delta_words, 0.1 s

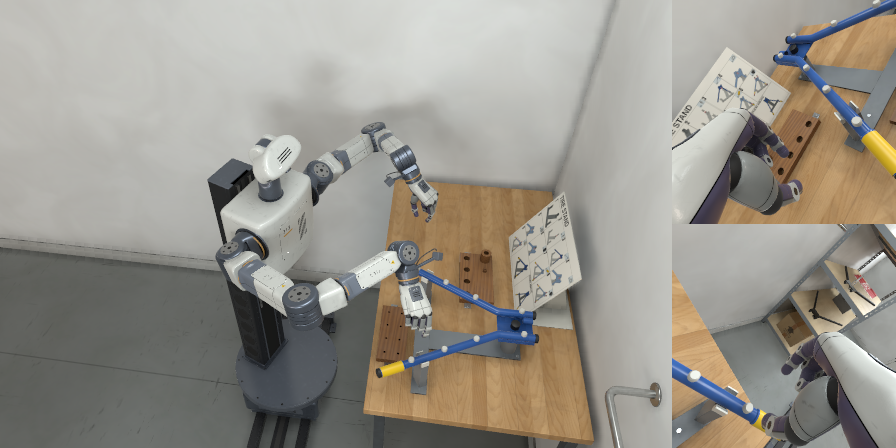R 201 1333 949, -1 99 -11, 33 -10 -94, 32, tips 15 14 124, 15 79 125, 6 43 74, -10 40 66, -21 39 60. L 261 1341 1412, 0 100 0, -77 0 64, 16, tips 15 -25 124, 15 -69 125, 6 -43 74, -10 -41 66, -22 -39 59. Base. Camera 2425, -2 70 72, 100 3 0

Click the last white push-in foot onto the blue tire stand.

R left 1 up 1 near 11 tipaway 1 ccw 2 tipright 1 open 1t500500500i500500500m500500500r500500499l500500500 L right 0 close 1t500501500i500500500m500499500r500500500l500500500 B500500500
